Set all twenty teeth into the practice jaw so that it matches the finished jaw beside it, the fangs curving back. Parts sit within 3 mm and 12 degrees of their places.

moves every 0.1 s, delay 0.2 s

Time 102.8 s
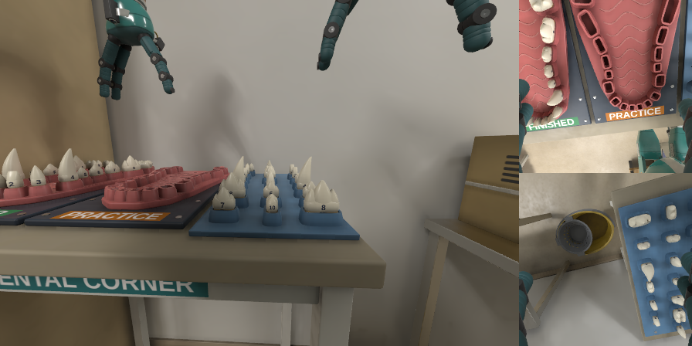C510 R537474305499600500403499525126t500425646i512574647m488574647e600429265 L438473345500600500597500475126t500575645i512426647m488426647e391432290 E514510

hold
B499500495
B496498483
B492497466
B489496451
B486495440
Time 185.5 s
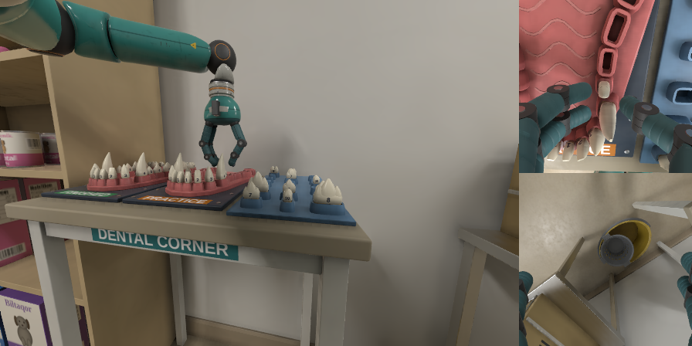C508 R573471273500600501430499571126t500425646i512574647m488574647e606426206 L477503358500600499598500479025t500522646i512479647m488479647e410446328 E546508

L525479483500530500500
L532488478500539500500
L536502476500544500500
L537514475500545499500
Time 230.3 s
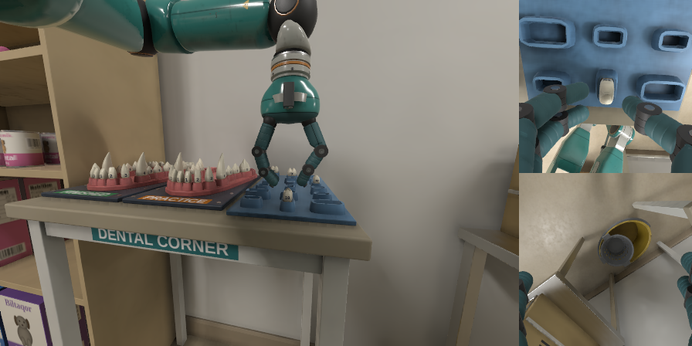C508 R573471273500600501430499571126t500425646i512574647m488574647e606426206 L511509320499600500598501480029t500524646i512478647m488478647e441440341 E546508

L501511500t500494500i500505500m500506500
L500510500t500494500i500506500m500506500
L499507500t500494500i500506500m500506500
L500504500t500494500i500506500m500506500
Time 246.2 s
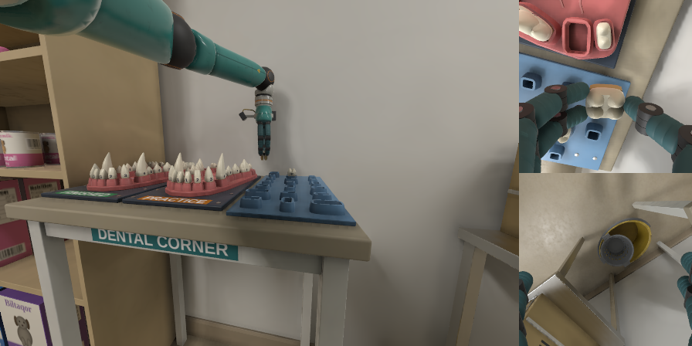C508 R573471273500600501430499571126t500425646i512574647m488574647e606426206 L500499402500600500492500600030t500525646i512478647m488477647e456445345 E546508

L443499499500461500500
L443500498500462500500
L444504498499463500500
L449507499499465500500
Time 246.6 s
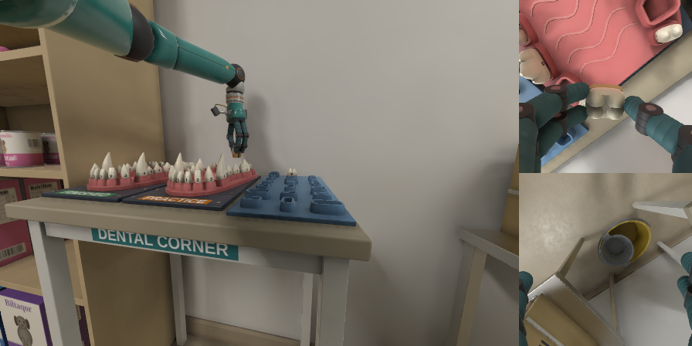C508 R573471273500600501430499571126t500425646i512574647m488574647e606426206 L476498402501600500439500580030t500525646i512478647m488477647e436443341 E546508

L459512500500472501500
L470515500500480501500
L483514499500488500500
L493510499500495500500
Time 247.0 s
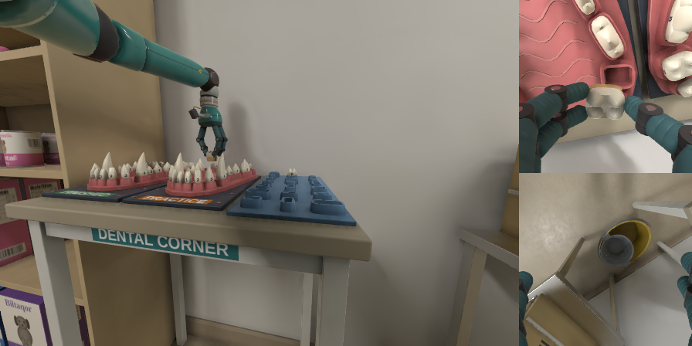C508 R573471273500600501430499571126t500425646i512574647m488574647e606426206 L458501401500600500412500547030t500525646i512478647m488477647e422445336 E546508

L498505500
hold
L501500500500500500500
hold
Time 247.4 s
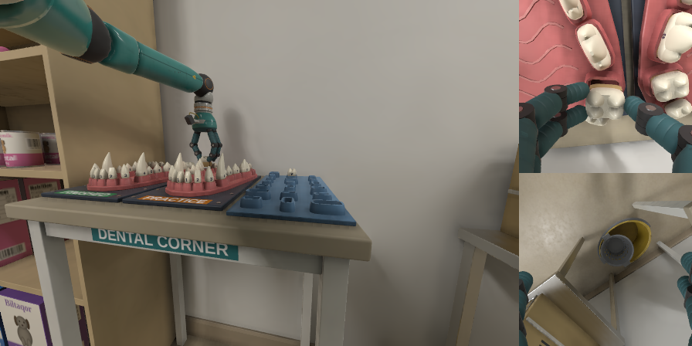C508 R573471273500600501430499571126t500425646i512574647m488574647e606426206 L453505401500600500407500537030t500525646i512478647m488477647e419446335 E546508

hold
L501501500501500499500
L501502500503500498500
L500505500
L500507499
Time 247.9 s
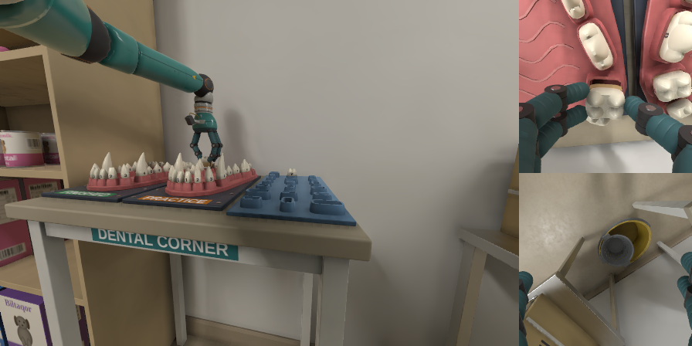C508 R573471273500600501430499571126t500425646i512574647m488574647e606426206 L453506401501600501407501537030t500525646i512478647m488477647e419446334 E546508

L500509500
L500509500
L500507500
L500505500
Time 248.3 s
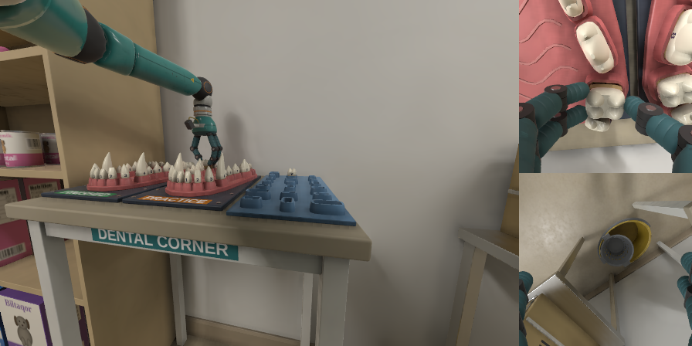C508 R573471273500600501430499571126t500425646i512574647m488574647e606426206 L453508401502600502407501537030t500525646i512478647m488477647e417447334 E546508

L500503500
hold
hold
hold
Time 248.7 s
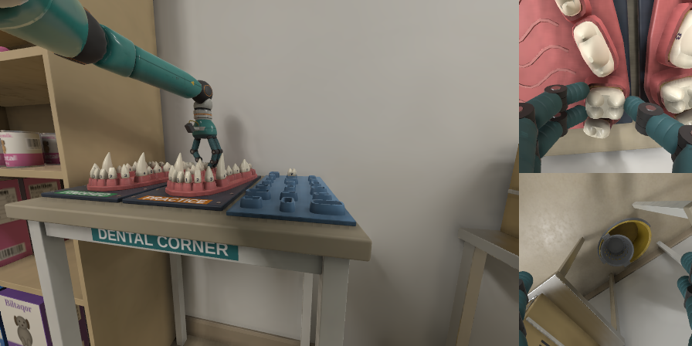C508 R573471273500600501430499571126t500425646i512574647m488574647e606426206 L453511401502600502407501537030t500525646i512478647m488477647e417447334 E546508

L500501500t500498500i500502500m500501500
Lt500499500i500501500m500501500
L500501500t500502500i500498500m500498500
L500500500t500503500i500497500m500497500
L500498500t500504500i500496500m500496500
L500493500t500508500i500491500m500492500
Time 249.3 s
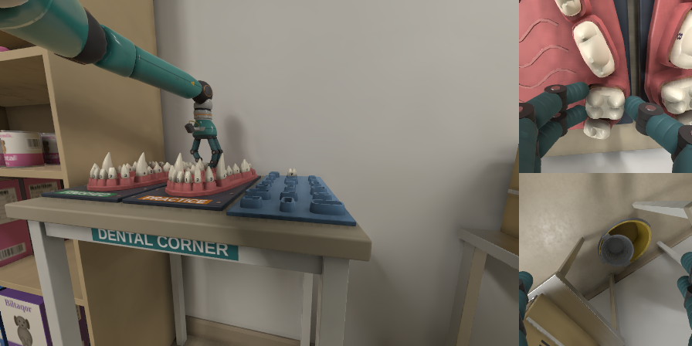C508 R573471273500600501430499571126t500425646i512574647m488574647e606426206 L453511401502600502407501537032t500525646i512477647m488476647e417447334 E546508

L501486500500501500500t500506500
L504481499500503500500
L515477497500508500500
L527476495500515501500
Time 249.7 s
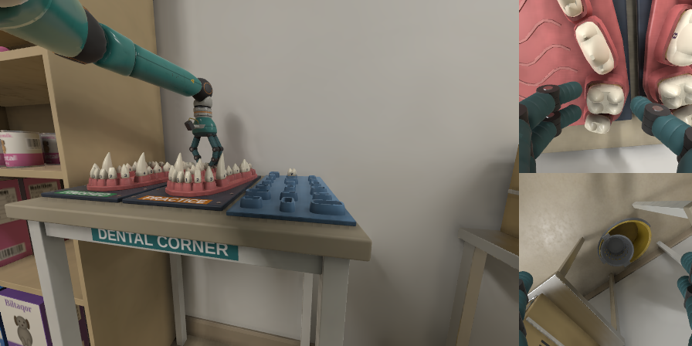C508 R573471273500600501430499571126t500425646i512574647m488574647e606426206 L453508401502600502407501537046t500532646i512470647m488469647e417447334 E546508

L542479492500523501500
L553485489500529501500e525491510
L558492488499532501500e531490511
L560497488499533501500
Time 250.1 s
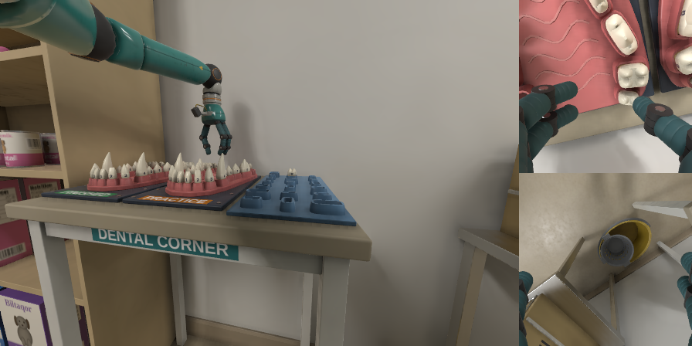C508 R573471273500600501430499571126t500425646i512574647m488574647e606426206 L464498399502600502417500556049t500533646i512468647m488467647e422445336 E546508

L560502488500533501500
L561505487500534500500
L560511487499534500500
L559519488499533500500
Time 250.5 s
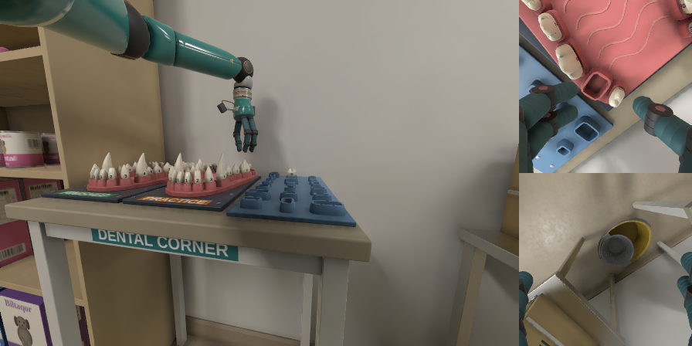C508 R573471273500600501430499571126t500425646i512574647m488574647e606426206 L490497393500600501454499589049t500533646i512468647m488467647e437442341 E546508

L554524489500529500500e542506506
L547525490500526500500e538506503
L533518494500519500500
L520511496500511500500
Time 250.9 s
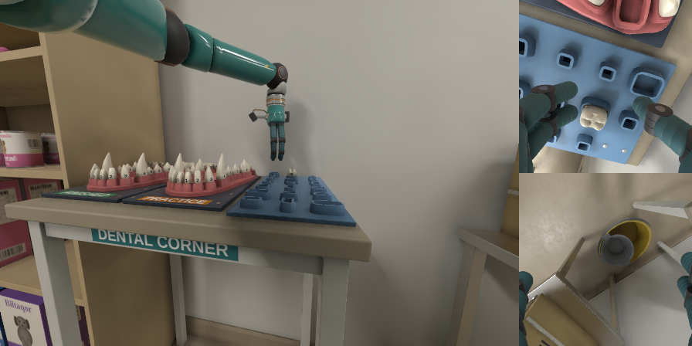C508 R573471273500600501430499571126t500425646i512574647m488574647e606426206 L512502389500600499495501600049t500533646i512468647m488467647e455444344 E546508

L508506498500505499500
hold
hold
hold
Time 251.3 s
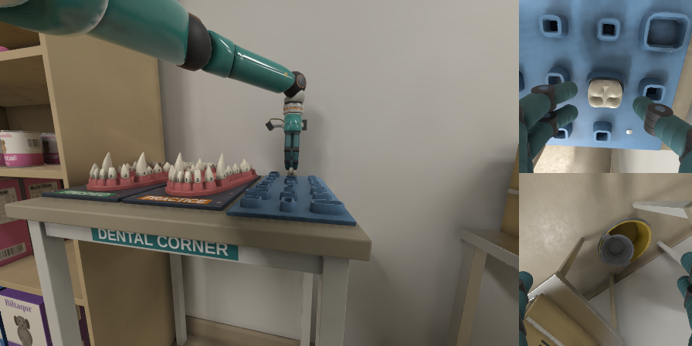C508 R573471273500600501430499571126t500425646i512574647m488574647e606426206 L525509386499600499520501598049t500533646i512468647m488467647e464446345 E546508

L501504500t500495500i500505500m500505500
L501508500t500494500i500506500
L500511500i500506500m500506500
L499510500t500494500i500507500m500506500
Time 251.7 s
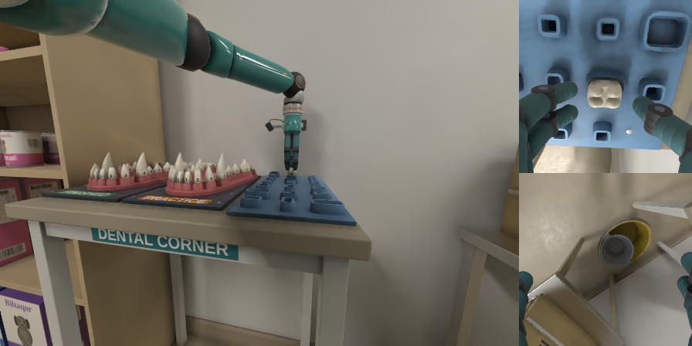C508 R573471273500600501430499571126t500425646i512574647m488574647e606426206 L525509386500600499520500598049t500533646i512468647m488467647e464446345 E546508

L500507500t500494500i500506500m500506500
L500503500t500494500i500506500m500506500
Lt500494500i500507500m500506500
L500501500t500497499i500503499m500502499
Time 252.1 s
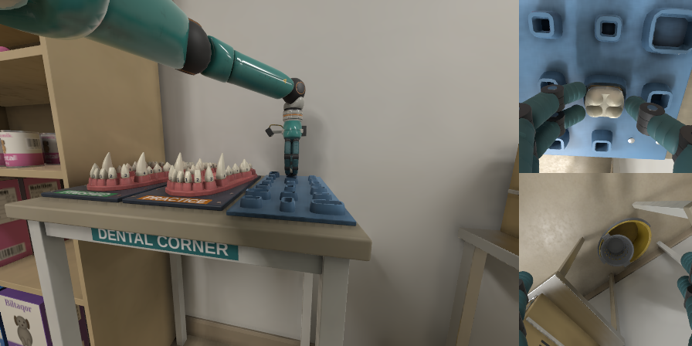C508 R573471273500600501430499571126t500425646i512574647m488574647e606426206 L525514386500600499520501598034t500526646i512475647m488474647e464447345 E546508

Lt500496498i500503498m500503499
L500501500
L500496500
L500491500
L499482500500498500500
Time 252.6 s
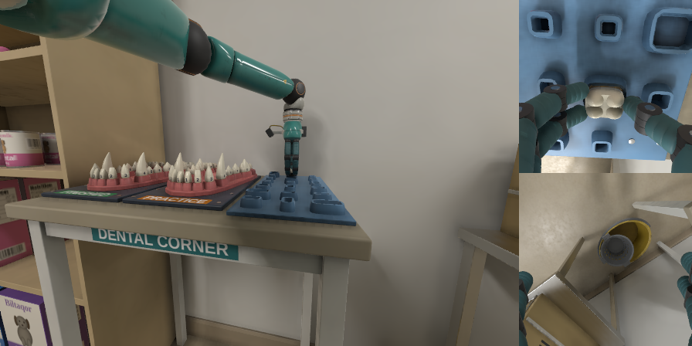C508 R573471273500600501430499571126t500425646i512574647m488574647e606426206 L525514386500600499520500598030t500524646i512478647m488477647e464448345 E546508

L497477501500495500500
L491479502500486500500
L483485503500476500500
L475493505500465501500
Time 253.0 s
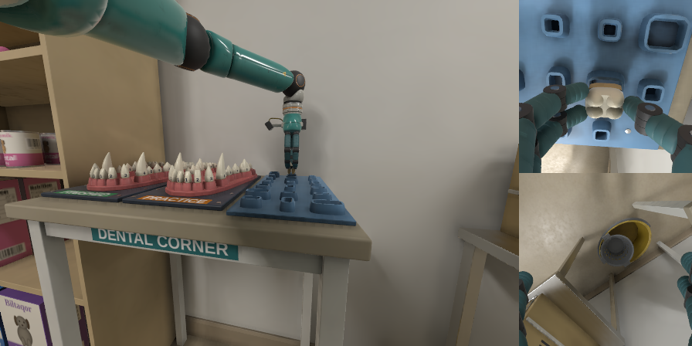C508 R573471273500600501430499571126t500425646i512574647m488574647e606426206 L525509386500600499518501598030t500524646i512477647m488477647e463445345 E546508

L469498507500456501500
L467500507500452500500
L466500507500452500500e474495496
L466500507499451500500
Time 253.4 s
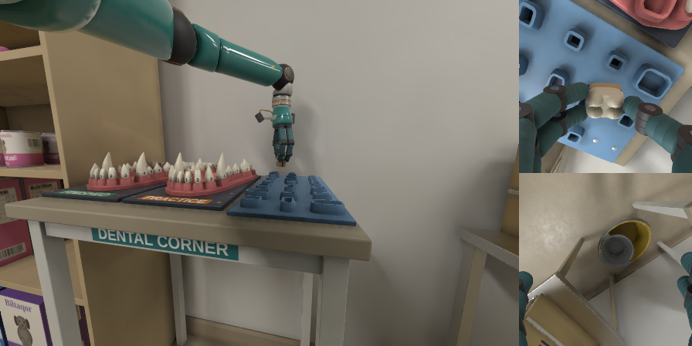C508 R573471273500600501430499571126t500425646i512574647m488574647e606426206 L515504388500600500468500595030t500524646i512477647m488477647e455443344 E546508

L467499507499451500500
L469500506500455500500
L472500506500459500500
L480503504500470500500
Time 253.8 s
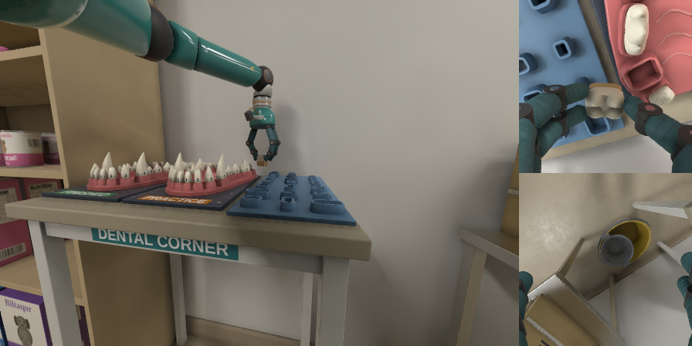C508 R573471273500600501430499571126t500425646i512574647m488574647e606426206 L500504391500600499413501549030t500524646i512477647m488477647e444442343 E546508

L488505502500481500500
L495504501500491501500
L498501501
L500500500500500500500
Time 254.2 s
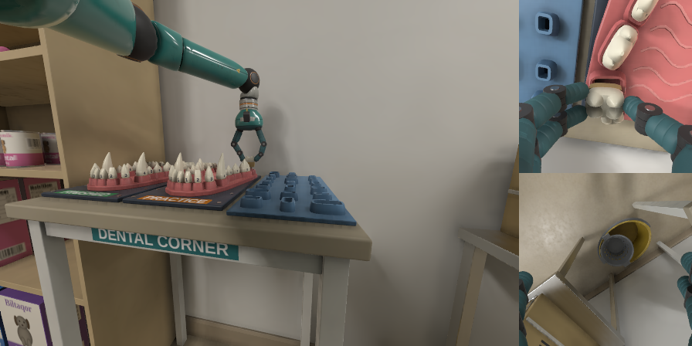C508 R573471273500600501430499571126t500425646i512574647m488574647e606426206 L491505393501600500400501505030t500524646i512477647m488477647e437443341 E546508

hold
hold
L500501500502500499500
L500502500504500498500
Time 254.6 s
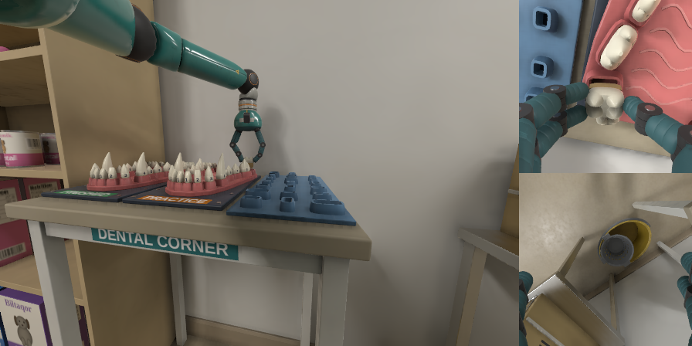C508 R573471273500600501430499571126t500425646i512574647m488574647e606426206 L491505393500600500400500502030t500524646i512477647m488477647e437443341 E546508

L500504500503500498500
L500507500
L500509500
L500509500
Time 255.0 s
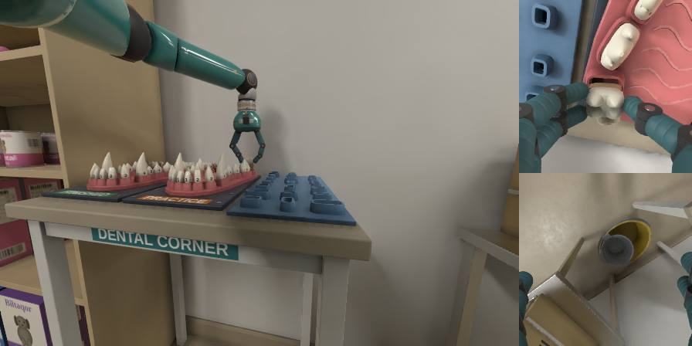C508 R573471273500600501430499571126t500425646i512574647m488574647e606426206 L491506393502600503400502502030t500524646i512477647m488477647e435443341 E546508

L499508500
L500506500
hold
hold
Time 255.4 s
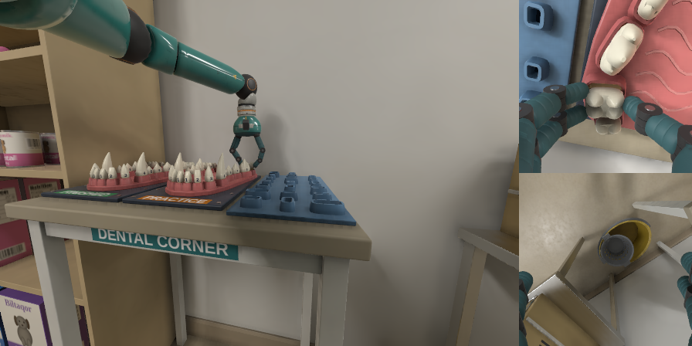C508 R573471273500600501430499571126t500425646i512574647m488574647e606426206 L491509393502600504400502503030t500524646i512477647m488477647e435444341 E546508

hold
L499501500t500498499i500501500m500502499
Lt500500499i500501500m500501500
Lt500502500i500498500m500498500
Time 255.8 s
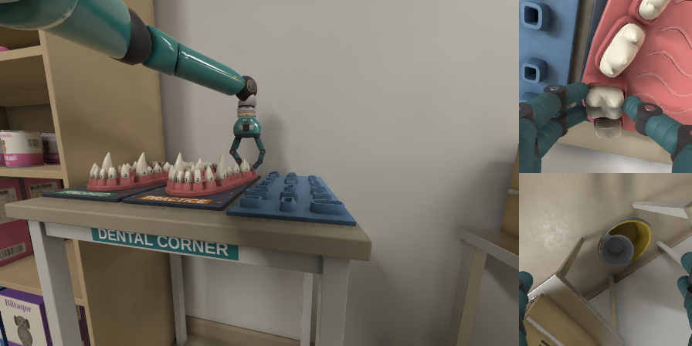C508 R573471273500600501430499571126t500425646i512574647m488574647e606426206 L491511393502600504400502503030t500524646i512477647m488477647e435444341 E546508

Lt500503500i500497500m500497500
L500498500t500504501i500496500m500496500
L500494500t500508500i500492500m500493500
L500487499t500515500i500485500m500486500
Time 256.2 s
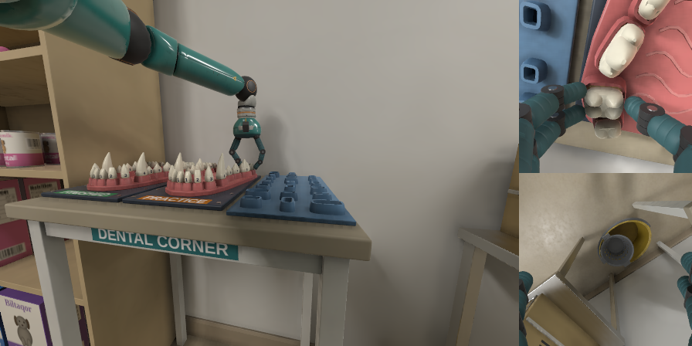C508 R573471273500600501430499571126t500425646i512574647m488574647e606426206 L491511393503600504400502503034t500526645i512476647m488475647e435444341 E546508

L498481497t500521500i500479500m500479500
L493474489500501500500t500525500i500474500m500474500
L488468479499502500500t500526500i500472500m500473500
L481461467499504500500t500527499i500476500m500472499
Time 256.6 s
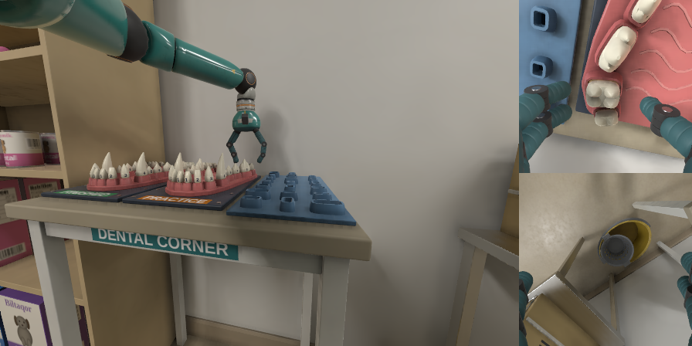C508 R573471273500600501430499571126t500425646i512574647m488574647e606426206 L490504392503600504400502503069t500544646i512458647m488458647e434443340 E546508

L475458457499506501500t500519500i500486500
L471459451499506501500t500510500i500489499
L470462449499506501500t500504499
L470468448498507501500
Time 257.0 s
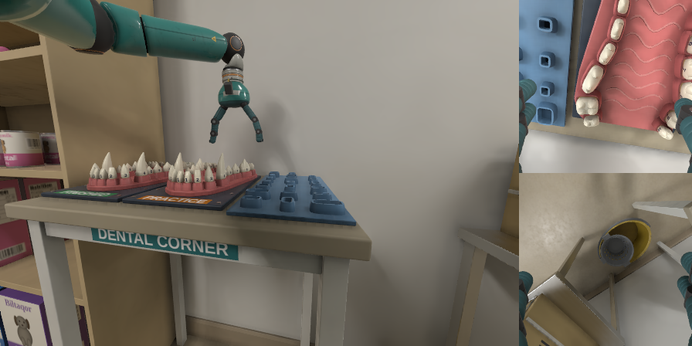C508 R573471273500600501430499571126t500425646i512574647m488574647e606426206 L481488376502600503400502510126t500573646i512431647m488427647e421443334 E546508

L470474448498507501500t500501500
L470481448498506501500
L470488449498506501500e473507476
L473494454498506502500e474501473
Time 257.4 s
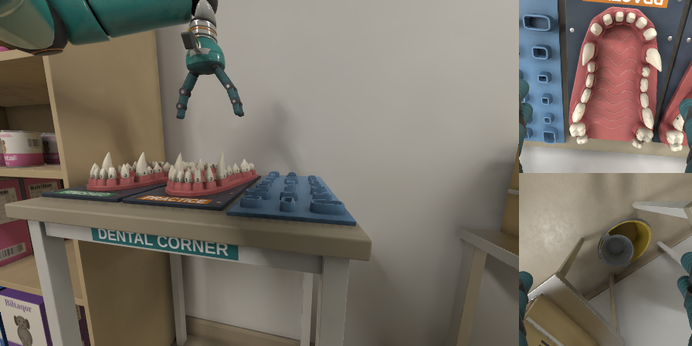C508 R573471273499600501430499571126t500425646i512574647m488574647e606426206 L469476357502600502402502518126t500575645i512426647m488426647e407447326 E546508

L477498460498505502500e477498472
L485499471498504501500e484497478
L491500483e490496484
L496500493
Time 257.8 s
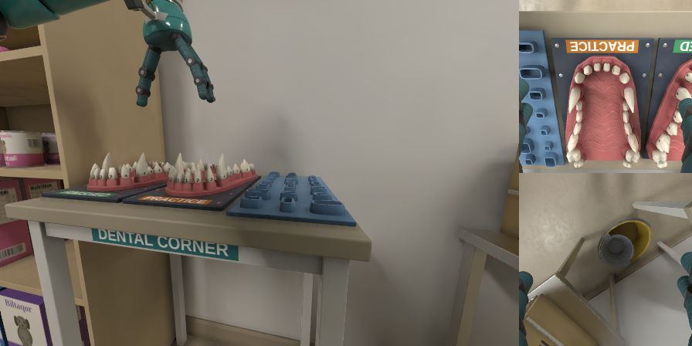C508 R573471273500600501430499571126t500425646i512574647m488574647e606426206 L457473336500600501404500526126t500575646i512426647m488426647e395449315 E546508

hold
hold
hold
hold
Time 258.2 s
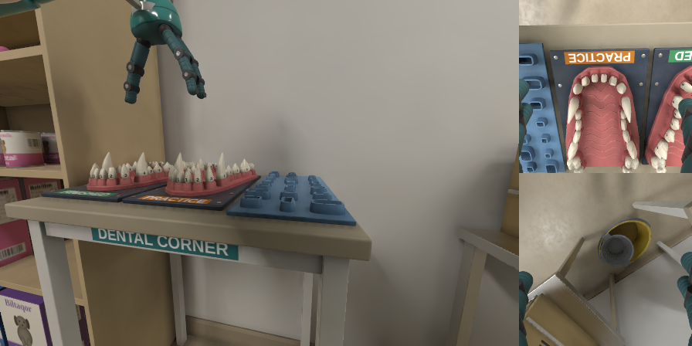C508 R573471273500600501430499571126t500425646i512574647m488574647e606426206 L455472333500600500404500527126t500575646i512426647m488426647e393448310 E546508

hold
hold
hold
hold
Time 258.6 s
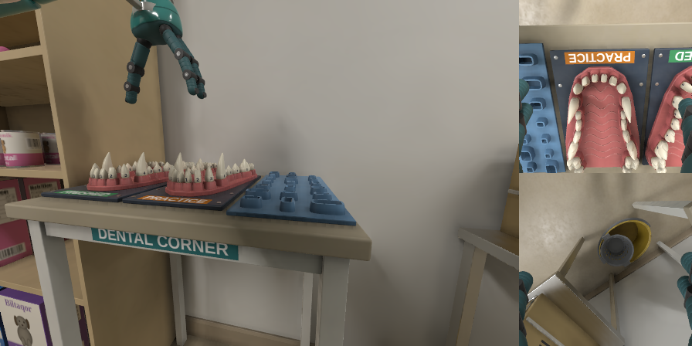C508 R573471273500600501430499571126t500425646i512574647m488574647e606426206 L455472333500600500404500527126t500575646i512426647m488426647e393448311 E546508

hold
hold
hold
hold
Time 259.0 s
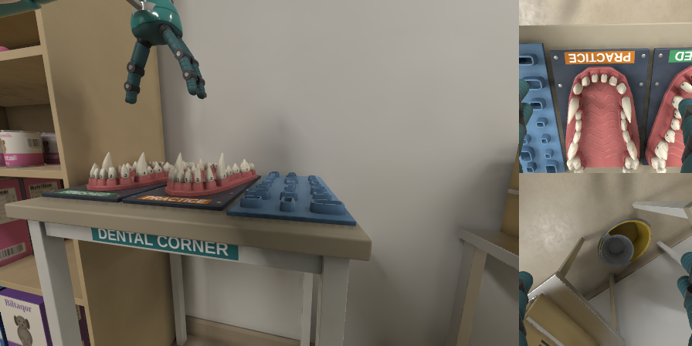C508 R573471273500600501430499571126t500425646i512574647m488574647e606426206 L455472333500600500404500527126t500575646i512426647m488426647e393448311 E546508

done
